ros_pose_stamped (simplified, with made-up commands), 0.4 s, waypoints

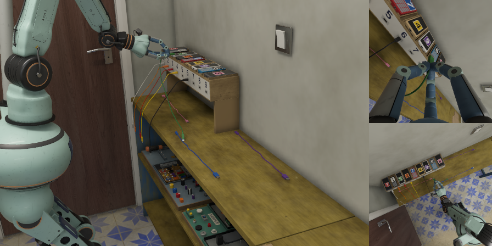R 525 112 1087, 92 -9 -39, 10 -88 46, 0, tips 0 -8 147, 5 3 146, -7 5 147. Base. Camera -121 -1478 1460, 38 85 -37, 90 -43 -5
pose: {position: {x: 0.5247, y: 0.1121, z: 1.0870}, orientation: {x: 0.816, y: 0.173, z: 0.526, w: 0.168}}
gripper: {position: 0.0000}
thumb: {thumb_x: 0.0000, thumb_y: -0.0084, thumb_z: 0.1465}
index: {index_x: 0.0047, index_y: 0.0026, index_z: 0.1458}
middle: {middle_x: -0.0068, middle_y: 0.0046, middle_z: 0.1469}
base: {forward: 0.0000, left: 0.0000, turn_left: 0.000}

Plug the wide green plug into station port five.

pose: {position: {x: 0.5086, y: 0.1130, z: 1.1715}, orientation: {x: 0.809, y: 0.108, z: 0.539, w: 0.210}}
thumb: {thumb_x: 0.0000, thumb_y: 0.0007, thumb_z: 0.1414}
index: {index_x: -0.0054, index_y: -0.0034, index_z: 0.1387}
middle: {middle_x: 0.0054, middle_y: -0.0034, middle_z: 0.1388}
base: {forward: -0.0005, left: 0.0004, turn_left: 0.000}
